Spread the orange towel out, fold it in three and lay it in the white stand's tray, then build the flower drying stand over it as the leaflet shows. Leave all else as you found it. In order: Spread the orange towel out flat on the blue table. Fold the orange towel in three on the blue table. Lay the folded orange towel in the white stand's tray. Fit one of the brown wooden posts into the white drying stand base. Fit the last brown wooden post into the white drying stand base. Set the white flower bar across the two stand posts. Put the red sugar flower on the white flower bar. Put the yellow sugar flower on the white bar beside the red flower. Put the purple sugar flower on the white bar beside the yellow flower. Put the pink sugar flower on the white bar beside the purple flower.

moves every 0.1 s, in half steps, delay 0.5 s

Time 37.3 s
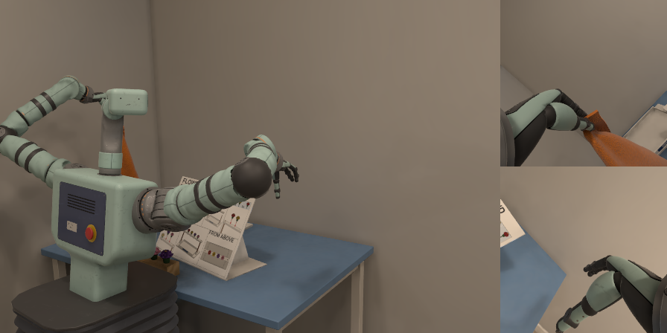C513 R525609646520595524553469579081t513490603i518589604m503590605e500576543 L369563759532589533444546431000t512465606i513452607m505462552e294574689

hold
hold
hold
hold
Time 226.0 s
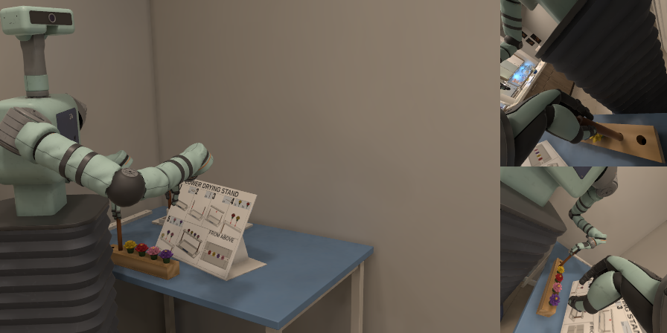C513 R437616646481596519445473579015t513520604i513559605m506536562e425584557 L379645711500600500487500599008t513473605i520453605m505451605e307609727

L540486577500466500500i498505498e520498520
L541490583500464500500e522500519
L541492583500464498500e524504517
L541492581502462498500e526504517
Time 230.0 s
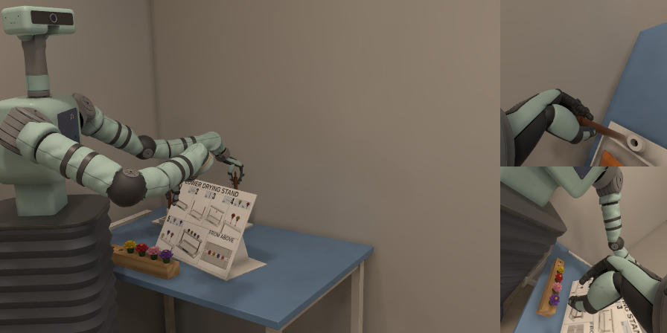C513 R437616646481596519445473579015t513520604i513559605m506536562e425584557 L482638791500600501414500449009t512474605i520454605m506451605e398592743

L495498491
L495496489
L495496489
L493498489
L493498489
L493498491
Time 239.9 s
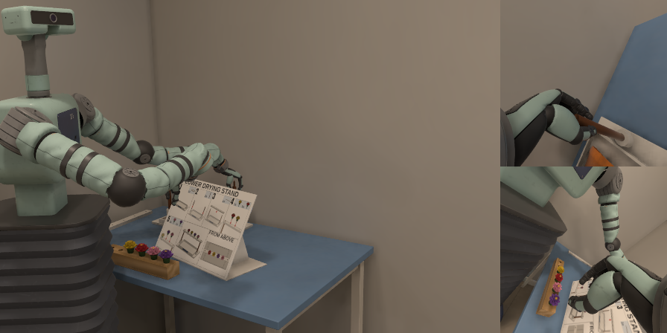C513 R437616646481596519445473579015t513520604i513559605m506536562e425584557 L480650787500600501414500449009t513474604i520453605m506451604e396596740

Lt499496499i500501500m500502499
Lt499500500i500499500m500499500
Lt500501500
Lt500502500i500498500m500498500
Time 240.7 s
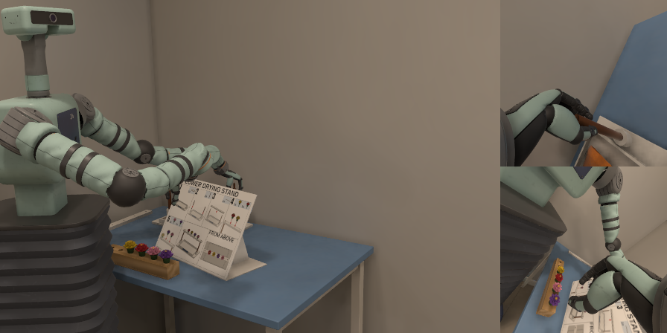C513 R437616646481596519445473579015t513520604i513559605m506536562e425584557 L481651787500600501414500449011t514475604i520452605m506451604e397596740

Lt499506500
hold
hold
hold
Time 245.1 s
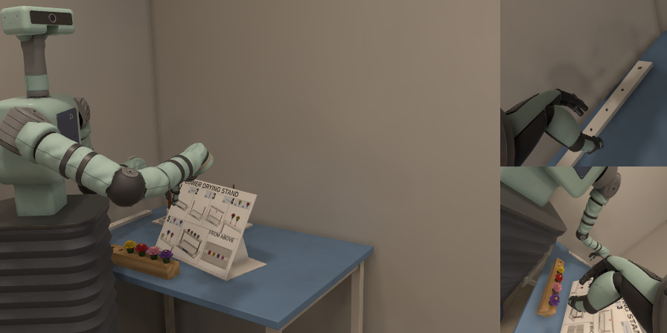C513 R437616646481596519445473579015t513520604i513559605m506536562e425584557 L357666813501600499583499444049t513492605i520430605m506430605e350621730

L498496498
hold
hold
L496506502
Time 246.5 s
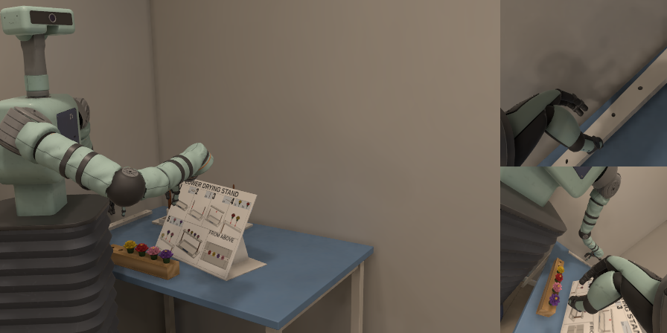C513 R437616646481596519445473579015t513520604i513559605m506536562e425584557 L350681818500600499586500449049t513492605i520430605m506430605e348617737

hold
hold
Lt500497500i500503500m500503500
Lt500495500i500506500m500505500
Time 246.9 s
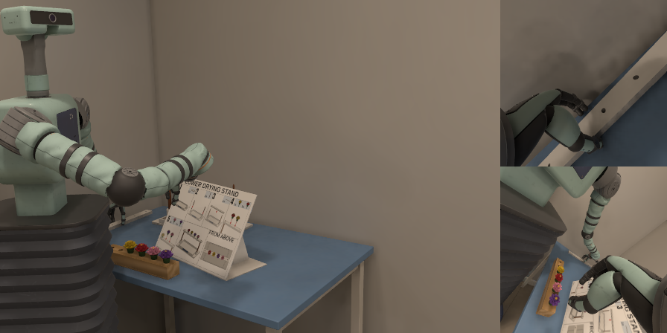C513 R437616646481596519445473579015t513520604i513559605m506536562e425584557 L349688818500600499586500449049t513492605i520430605m506430605e350615740

Lt500495500
Lt500495500i500505500m500505500
Lt500496500i500505500m500505500
Lt500501500m500505500
Li500504500m500505500
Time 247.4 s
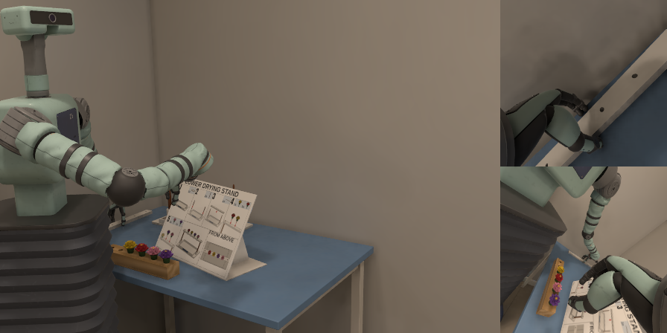C513 R437616646481596519445473579015t513520604i513559605m506536562e425584557 L349689818500600500586500449046t513490605i520432605m506432605e350615740

Li500504500m500505500
Li500504500m500505500
Li500504500m499500500
Li500504500
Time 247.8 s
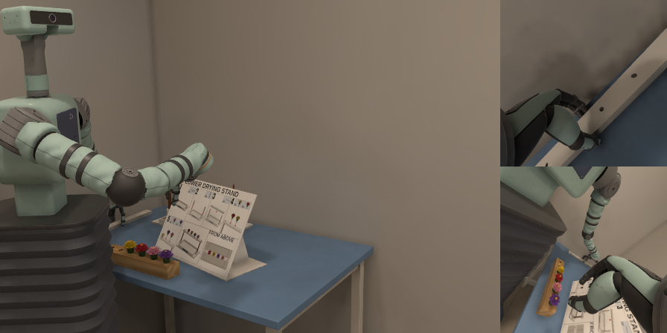C513 R437616646481596519445473579015t513520604i513559605m506536562e425584557 L349689818500600500586500449037t513487605i520438605m506438605e350615740

Li500504500m500498500
L500498498t500497500i500501500m500501500
Lt500493499i500502499m500503499
Lt501489499i499503499m500505499
Lt501489499i499504499
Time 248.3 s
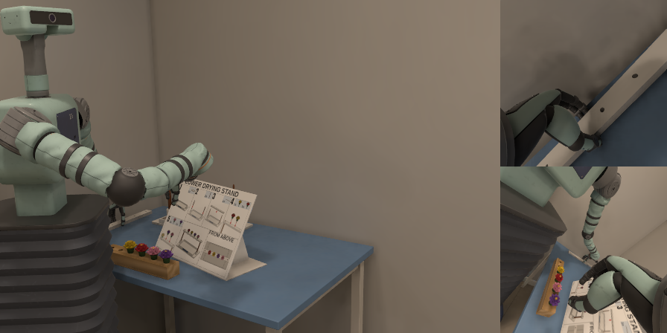C513 R437616646481596519445473579015t513520604i513559605m506536562e425584557 L349689818500600500586500449035t512490605i520442605m505441605e350615740

Li499506499m500505499
hold
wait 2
L500490496
L503478494
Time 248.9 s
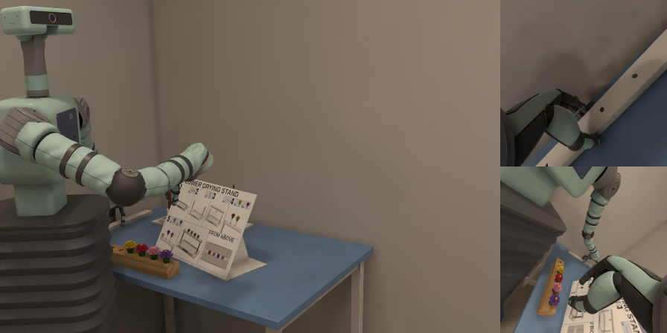C513 R437616646481596519445473579015t513520604i513559605m506536562e425584558 L349689818500600500586500449032t513487605i520442605m505442605e350615740

L505460494
L509444493e488512481
L513430491
L515420490500502500500
L517408492500504500500
L521400494500506500500
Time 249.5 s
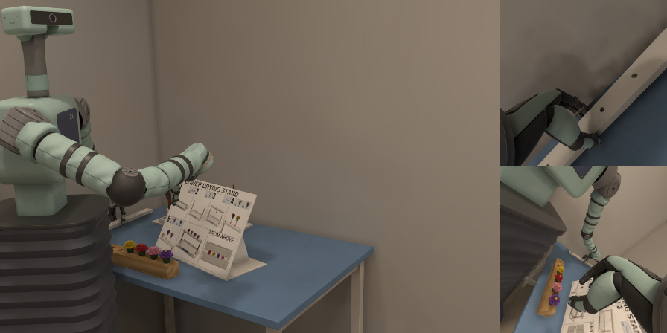C513 R437616646481596519445473579015t513520604i513559605m506536562e425584557 L350685818500600500586500449032t513487605i520443605m505443605e349617737

L525398495500508500500
L528400497500512500500e524496505
L538402504500520500500e523492515
L545404509500528500500e524488521
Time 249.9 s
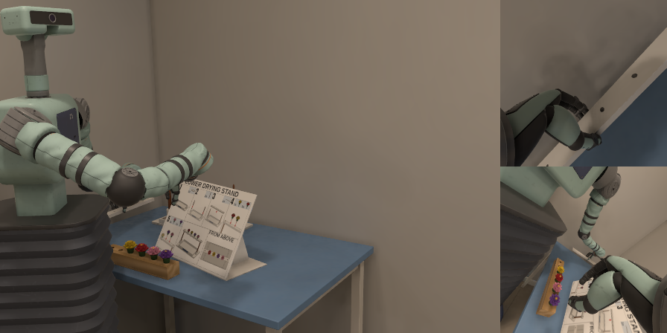C513 R437616646481596519445473579015t513520604i513559605m506536562e425584557 L354668816500600500585500448032t513487605i520443605m505443605e349620732

L551410510500532500500e524486523
L553418510500534500500t500490499i500505499
L558436506500536500500
L560452501500536500500
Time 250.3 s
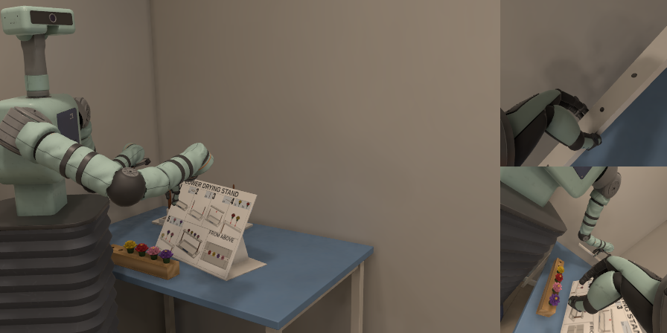C513 R437616646481596519445473579015t513520604i513559605m506536562e425584557 L360646816500600500580500439032t513487605i520443605m505443605e354620732

L563470497500536498500
L563484493500536498500e499494508
L563490491500536500500
L561490493500536500500
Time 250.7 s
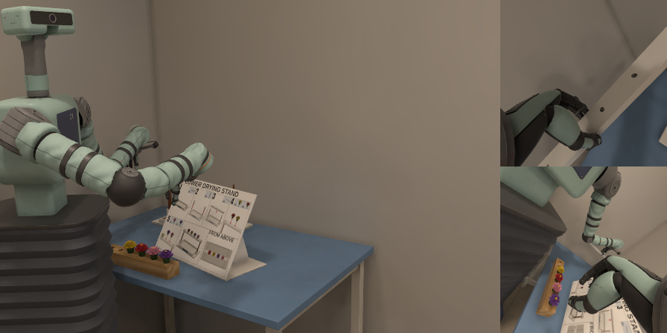C513 R437616646481596519445473579015t513520604i513559605m506536562e425584557 L373630818500600500561500421032t513487605i520443605m505443605e359617737

L563490493500536498500
L563490491500536498500
L563490491500536498500
L565490493500536498500e502486518
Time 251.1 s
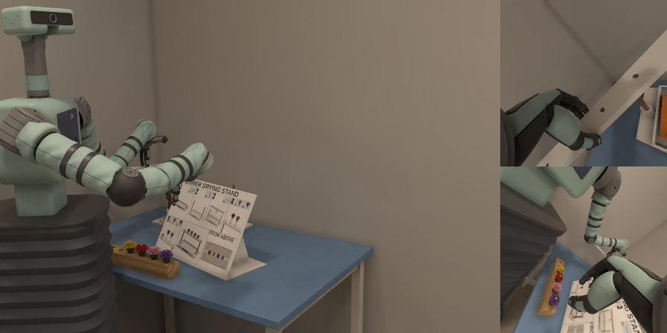C513 R437616646481596519445473579015t513520604i513559605m506536562e425584557 L388626817500600500537500407032t512487605i520443605m505443605e360615739

L565490493500536498500e504482521
L565494491498536498500e508484517
L569498492498536498500
L569504494500536498500
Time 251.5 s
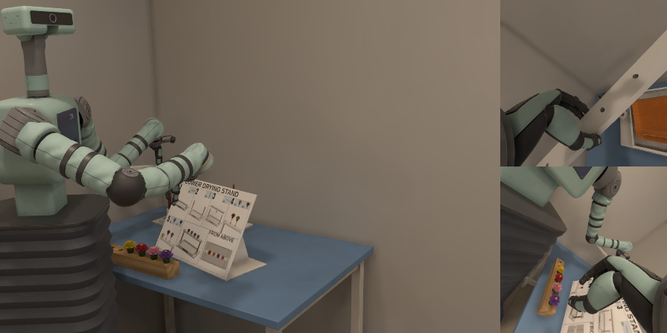C513 R437616646481596519445473579015t513520604i513559605m506536562e425584557 L402625816500600501510501400032t512487605i520443605m505443605e362614741

L571508494500536498500
L573510494500536498500
L569510496500534498500
L563508495500532498500
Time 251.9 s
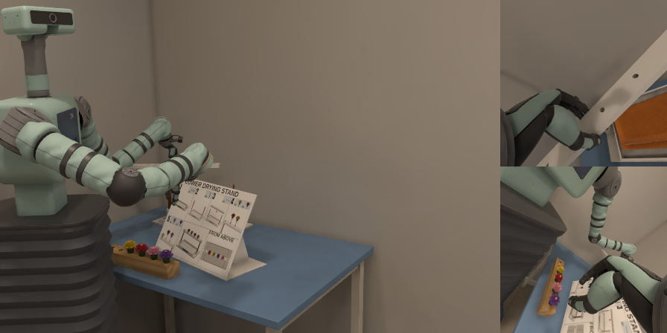C513 R437616646481596519445473579015t513520604i513559605m506536562e425584557 L418624815500600500482500402032t512487605i520443605m505443605e364610745

L547506495500524498500
L528502497500514498500
L512496497500508498500
L500494498500502498500
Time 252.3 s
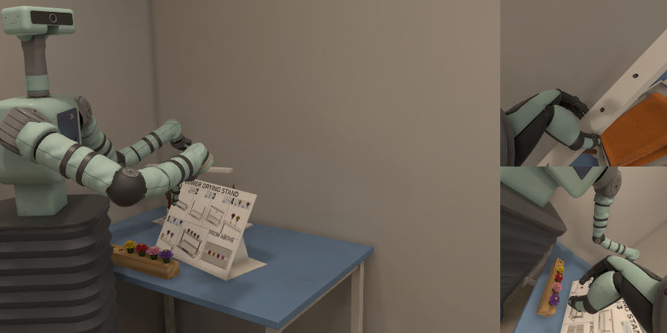C513 R437616646481596519445473579015t513520604i513559605m506536562e425584557 L434627814499600500456500410032t512487605i520443605m505443605e369605748

L496496498
hold
hold
hold
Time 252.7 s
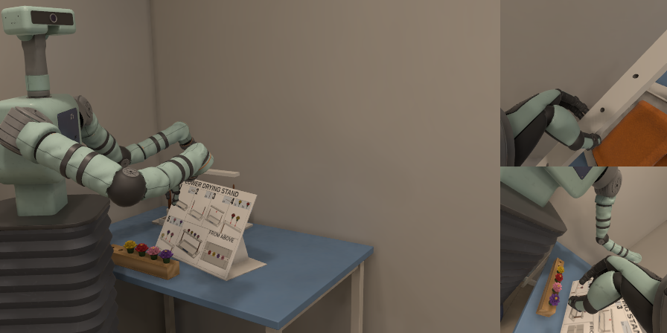C513 R437616646481596519445473579015t513520604i513559605m506536562e425584557 L442629814500600500444500417032t512487605i520443605m505443605e372602750

hold
L498496496
L501498494
L501500492502500502500
L501500492
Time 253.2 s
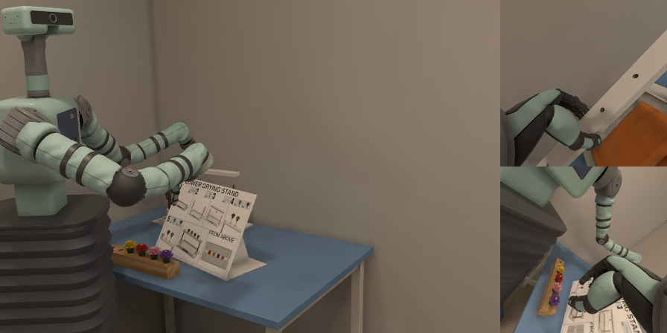C513 R437616646481596519445473579015t513520604i513559605m506536562e425584557 L442629814500600500444500417032t512487605i520443605m505443605e372603750

L501500492
L499502494502500502500
L498506498
L498506498
L496504498
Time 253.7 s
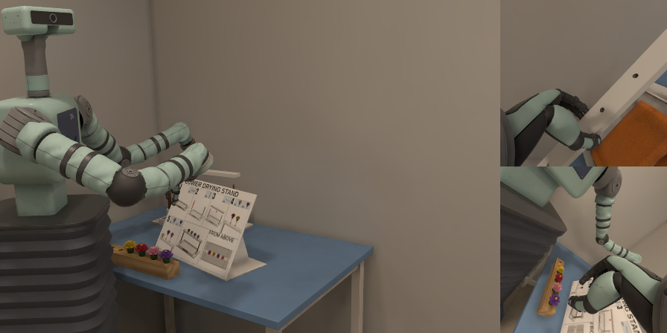C513 R437616646481596519445473579015t513520604i513559605m506536562e425584557 L443630813499600501444500417032t512487605i520443605m505443605e373603749

L496504498
L498506498
L498506496
L498504496
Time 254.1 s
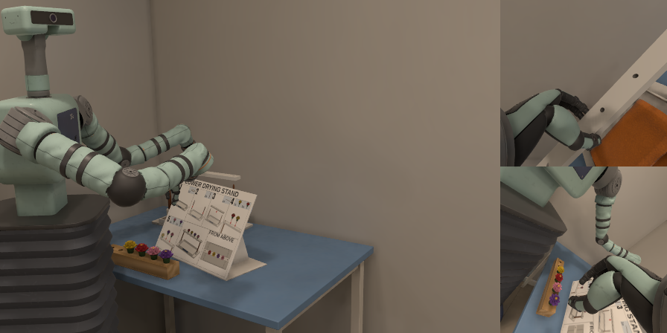C513 R437616646481596519445473579015t513520604i513559605m506536562e425584557 L443632813498600502444500417032t512487605i520443605m505443605e373603749

L498504498
L498506498t502490499m500505498
L496506498
L496504498
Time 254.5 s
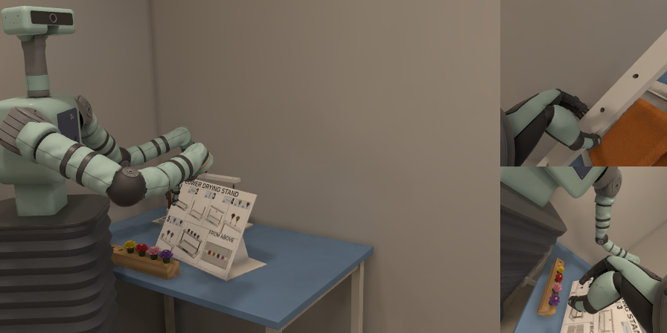C513 R437616646481596519445473579015t513520604i513559605m506536562e425584557 L443635813498600501444500417032t512487605i520443605m505443605e372604748

L498504498
L498504496
L498504496
L498506498
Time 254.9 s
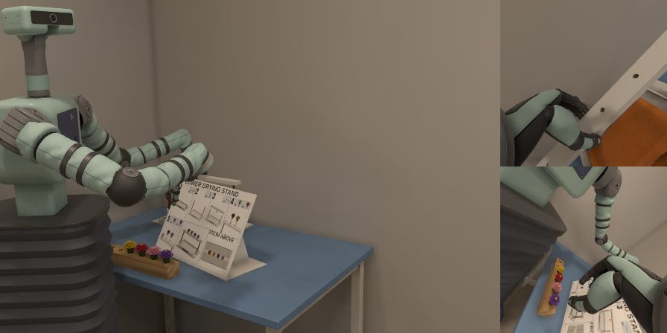C513 R437616646481596519445473579015t513520604i513559605m506536562e425584557 L443637813498600501444500417032t513487605i520443605m506443605e372604748

L498506498
L496504498
L496504498
L498504498t500489499
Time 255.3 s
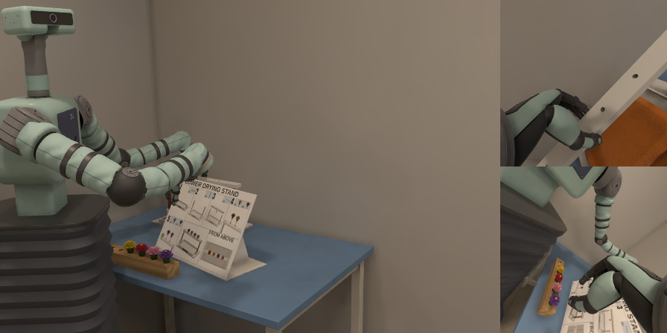C513 R437616646481596519445473579015t513520604i513559605m506536562e425584557 L443639813498600501444500417032t513487605i520443605m506443605e372605748

L498504498
L498502498
hold
hold
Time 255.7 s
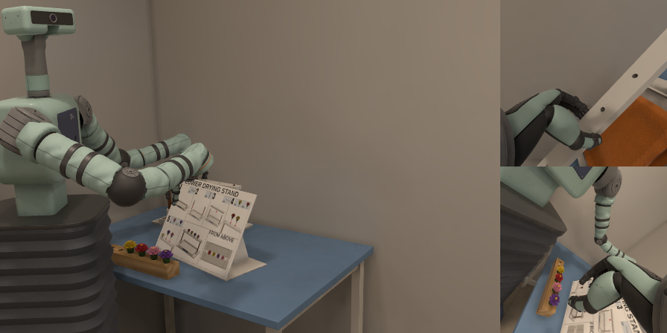C513 R437616646481596519445473579015t513520604i513559605m506536562e425584557 L443642813498600501444500417032t513487605i520443605m506443605e372605748

hold
L498498498t500492499i499504499m499504499
Lt500497500i500501500m500501500
Lt500501500i500499500m500499500
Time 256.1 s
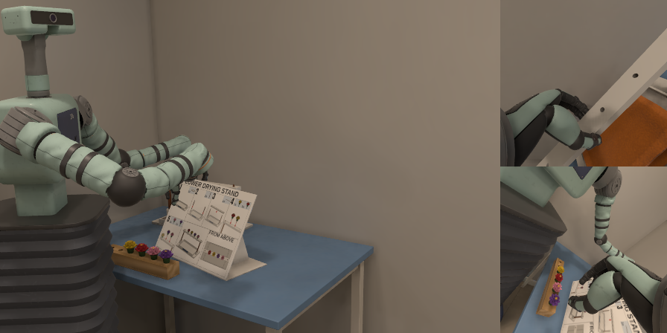C513 R437616646481596519445473579015t513520604i513559605m506536562e425584557 L443643813498600502444500417032t513487605i520443605m506443605e372605747

Lt500501500i500498500m500499500
Lt500502500i500498500m500498500
Lt500502500i500497500m500497500
Lt500505500i500493500m500492500
Lt500509500i500487500m500487500
Lt500507500i500488500m500488500
Lt500502500
L496492498
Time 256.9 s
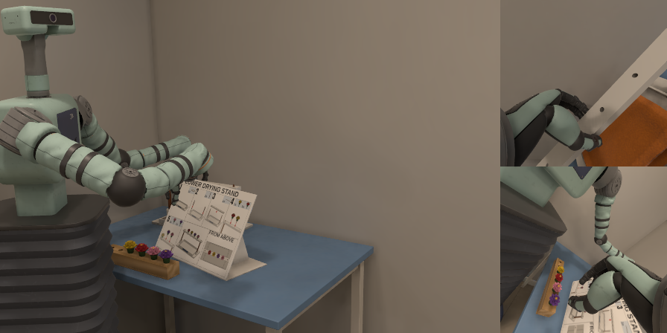C513 R437616646481596519445473579015t513520604i513559605m506536562e425584557 L443643813498600501444500417037t512490605i520440605m506440605e372605747

L498482498
L498468498
L494452495500504500500
L489442491500508500500t500501500i500499500m500499500
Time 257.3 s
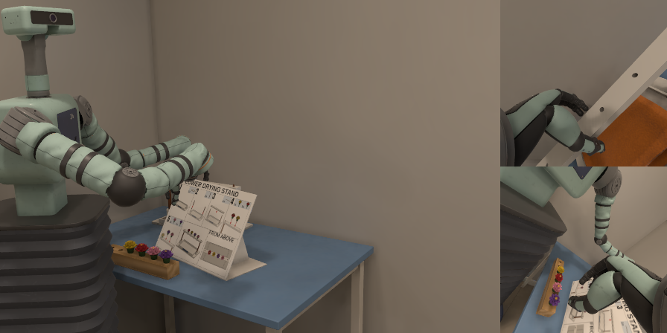C513 R437616646481596519445473579015t513520604i513559605m506536562e425584557 L443643813498600502444500417056t512497605i520428606m506428605e372605747

L480454480500516502500
L471472471498526502500
L466488466498532502500i500499500m500499500
L462496464498534504500
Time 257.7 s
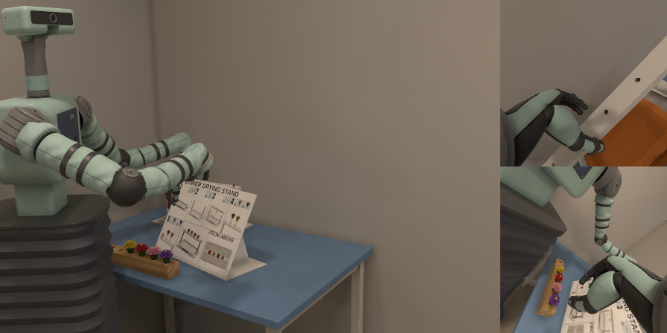C513 R437616646481596519445473579015t513520604i513559605m506536562e425584557 L443637812498600502443500418056t512495605i520427605m506427605e372605748

L460500459498536504500
L460500459498538504500
L460500461498538504500
L460500459498538504500
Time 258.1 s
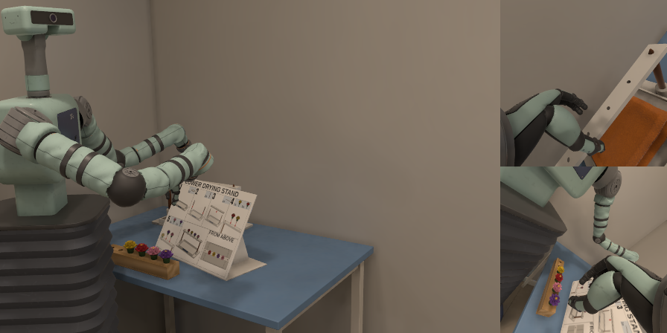C513 R437616646481596519445473579015t513520604i513559605m506536562e425584557 L437631807497600502430499429057t512496605i520426605m506426605e364607748

L460500459498536504500
L460500461498536504500
L460500459496536504500
L460500459496536504500
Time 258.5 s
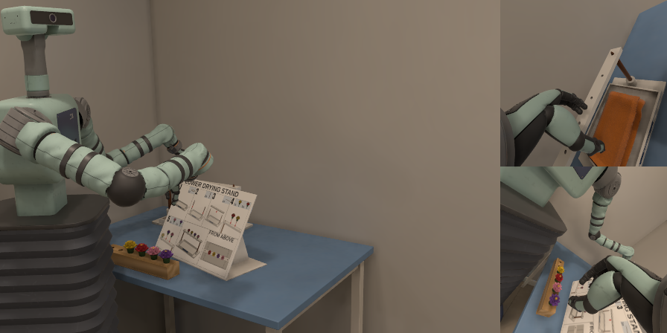C513 R437616646481596519445473579015t513520604i513559605m506536562e425584557 L429631799495600502413496451058t512496605i520426605m506425605e353609748

L460500459498538504500
L460500459498538504500
L460500461498536504500
L460500461498536504500
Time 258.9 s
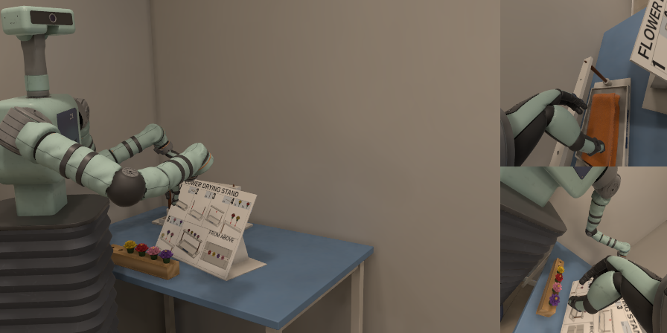C513 R437616646481596519445473579015t513520604i513559605m506536562e425584557 L421632790492600503403493477058t512496605i520426605m506425605e343609747

L462500460496536504500
L465502456496538504500
L470508448496538502500
L476512441496536502500e482508484
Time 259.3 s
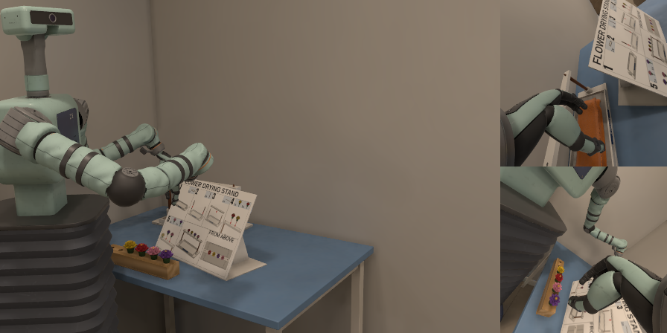C513 R437616646481596519445473579015t513520604i513559605m506536562e425584557 L412632782490599504401490506058t512496605i520426605m506425605e334607747

L486518430496536500500
L493524421496536498500
L495526419496536500500
L495526421496536500500e496516477
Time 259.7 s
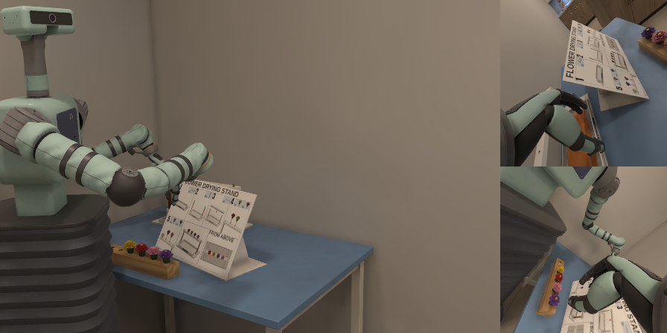C513 R437616646481596519445473579015t513520604i513559605m506536562e425584557 L405634772490599506407488534058t512496605i520426605m506425605e327606746

L495526421494536497500e501520474
L495524419494538497500e501518476
L495524419496538498500e502516480
L495524419496536498500e504516478
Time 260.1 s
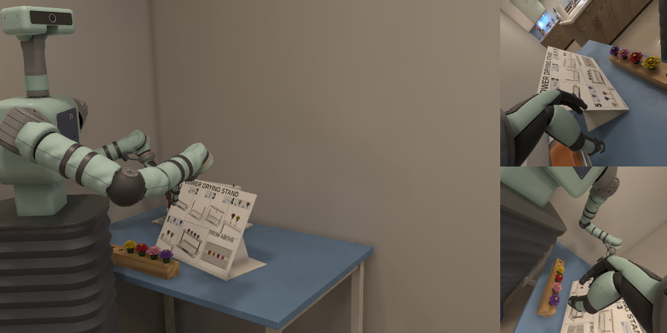C513 R437616646481596519445473579015t513520604i513559605m506536562e425584557 L403639756492599506419490558058t512496605i520426605m506425605e324609741

L495524421496536500500e506516479
L495524421496536500500e510516479
L495524419494536497500e510518479
L495524419494536497500e513518477
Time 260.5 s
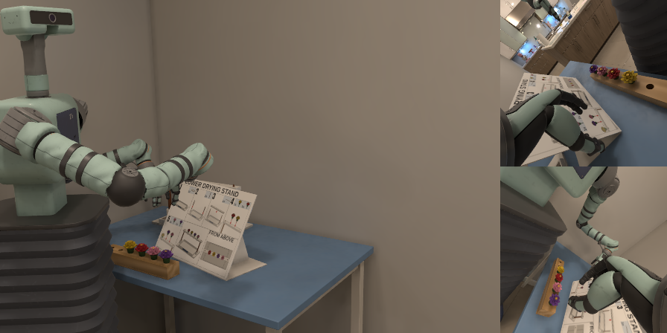C513 R437616646481596519445473579015t513520604i513559605m506536562e425584558 L402646738495600505439493579058t512496605i520426605m506425605e324613736

L495524421496536498500e517518478
L495524423496536498500e519516476
L497524423496534500500e521516476
L496520429496532500500e521516476
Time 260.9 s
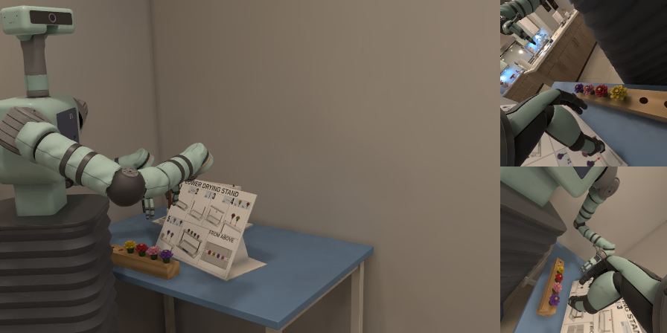C513 R437616646481596519445473579015t513520604i513559605m506536562e425584558 L402652720498600504464496593058t512496605i520426605m506425605e326617731

L496514447496524498500
L496508467498514498500
L498502484
L498498496500502500500
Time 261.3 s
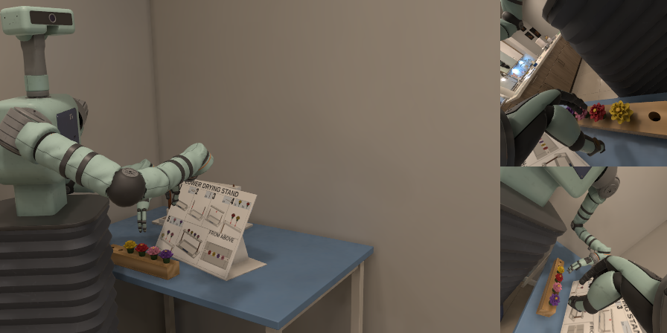C513 R437616646481596519445473579015t513520604i513559605m506536562e425583557 L401658703499600501490498600058t512496605i520426605m506425605e330621725

L498498500
hold
hold
hold
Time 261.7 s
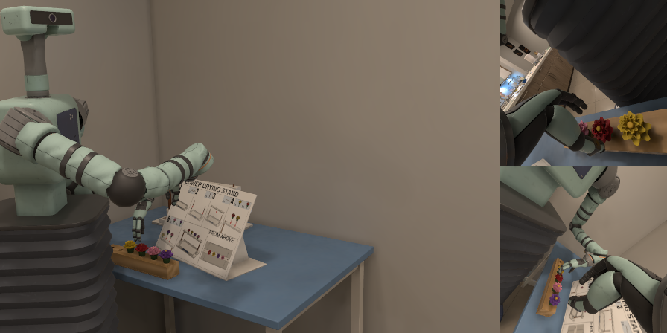C513 R437616645481596519445473579015t513520604i513559605m506536562e425584557 L401661695500600500503500600058t512496605i520426605m506425605e333623722

hold
L498508498
L498522498
L498538498
L500550498e502512466
L500550498e504512466
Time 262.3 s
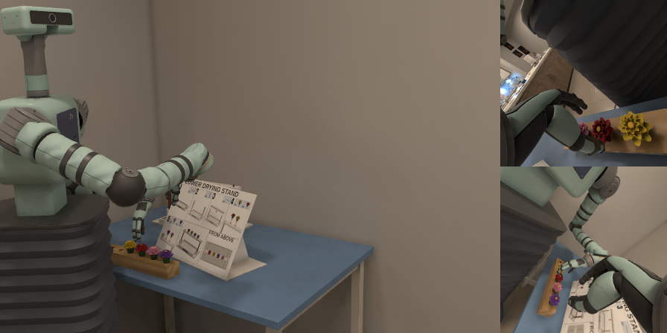C513 R437616645481596519445473579015t513520604i513559605m506536562e425584557 L401661695500600500504500600058t512496605i520426605m506425605e333623722

L498542498e503508474
L498526498
L498512498
L498504500
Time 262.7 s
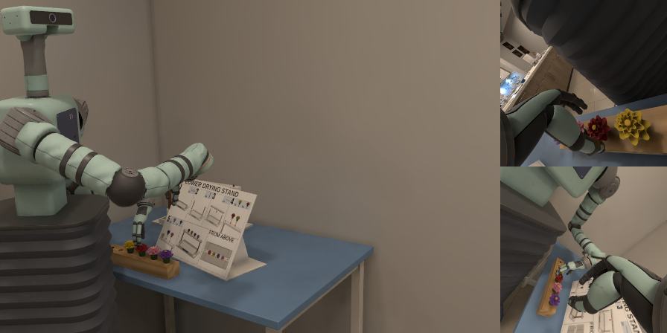C513 R437616646481596519445473579015t513520604i513559605m506536562e425584557 L401668695500600500503500600058t512496605i520426605m506425605e333624717

hold
hold
Li500502500m500503500
Lt500498499i500504500m500505500
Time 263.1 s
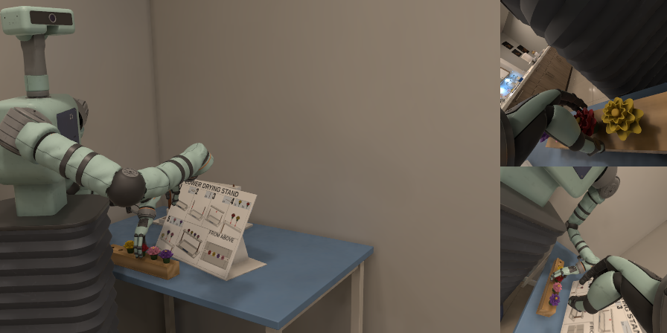C513 R437616645481596519445473579015t513520604i513559605m506536562e425584557 L401677694500600500504500600058t512496605i520426605m506425605e334626713

Li500504500
Lt500497500i500505500m500505500
Lt500495500i500505500m500505500
Lt500495500i500505500m500505500
Li500505500m500505500
Lt500496500i500505500m500505500
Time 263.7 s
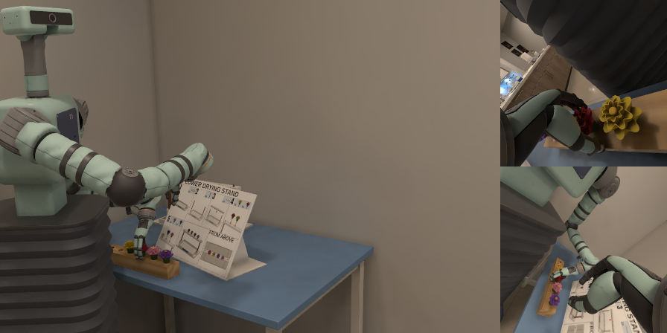C513 R437616645481596519445473579015t513520604i513559605m506536562e425584557 L401677695500600500503500600054t512495605i520428605m506429605e333626713

Lt500495500i500506500m500505500
Li500506500m500505500
Lt500496500i500506500m500505500
Lt500496500i500506500m500505500
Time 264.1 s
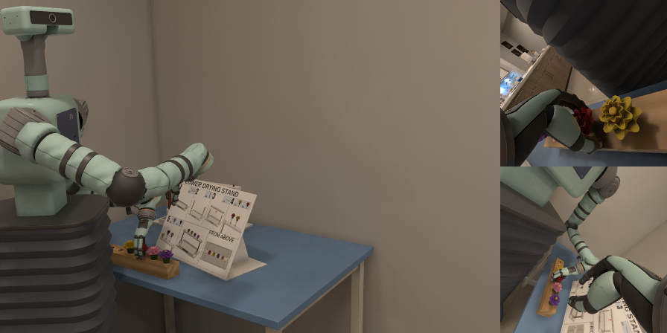C513 R437616645481596519445473579015t513520604i513559605m506536562e425584557 L401677695500600500503500600044t513490604i520433605m506434605e333626713

Lt500496500i500506500m500505500
Lt500495500i500506500m500505500
Lt500501500i500501500m500505500
Lt500501500m500505500
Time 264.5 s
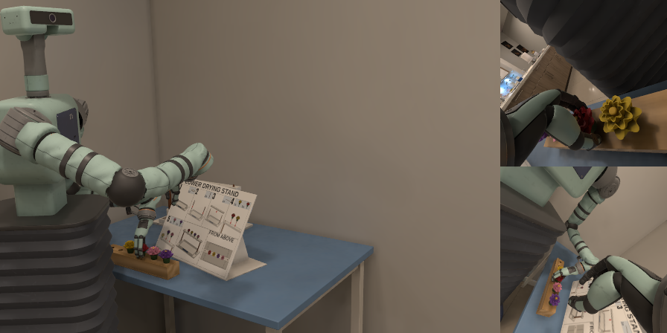C513 R437616645481596519445473579015t513520604i513559605m506536562e425584557 L401677695500600500503500600033t513486604i520440606m506440605e333626713

Lt500497499i499503499m500501499
Lt501491499i499505499m500501499
Lt501493499m500500499
Li500503500
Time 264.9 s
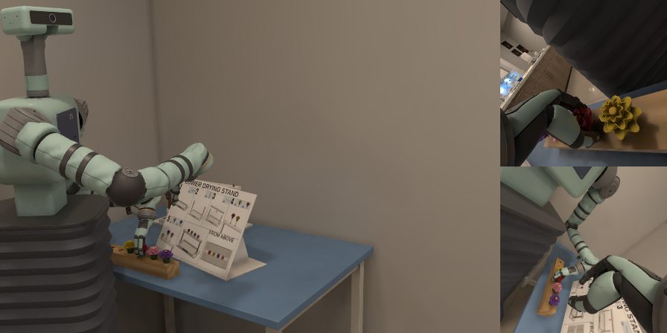C513 R437616645481596519445473579015t513520604i513559605m506536562e425584557 L401677695500600500503500600025t513483605i521446606m506446605e333626713

Lm500502499
Lt500497500i500503499
hold
hold
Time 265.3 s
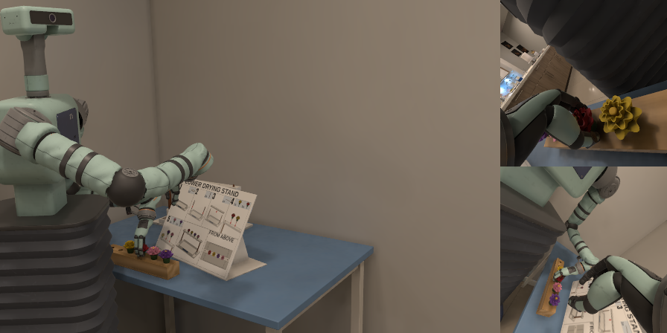C513 R437616645481596519445473579015t513520604i513559605m506536562e425584557 L401677695500600500503500600022t513482604i520447605m506447605e333626713

hold
L500498500
L500500500t500496500
hold
